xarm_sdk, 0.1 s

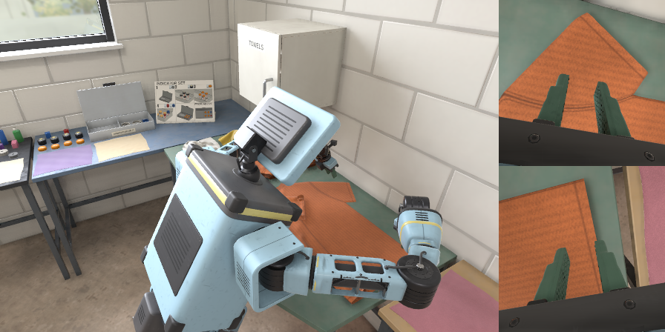R 621 -274 97, 20 -1 -98, 0 -100 1, 30. L 698 227 108, 49 0 -87, 0 -100 0, 30. Base. Camera -259 -724 950, 40 75 -52, 88 -48 -1
right.set_servo_cartesian([621.0, -274.1, 97.1, 179.7, -11.6, 0.2])
right.set_gripper_position(232)
left.set_servo_cartesian([698.1, 226.8, 108.5, 180.0, -29.1, 0.0])
left.set_gripper_position(234)
base.move(0.0, 0.0, 0.0)

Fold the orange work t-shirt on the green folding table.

right.set_servo_cartesian([639.3, -272.4, 80.5, 179.7, -9.8, 0.2])
left.set_servo_cartesian([724.7, 227.9, 88.9, 180.0, -30.6, -0.1])
base.move(-0.2, 0.0, 0.0)
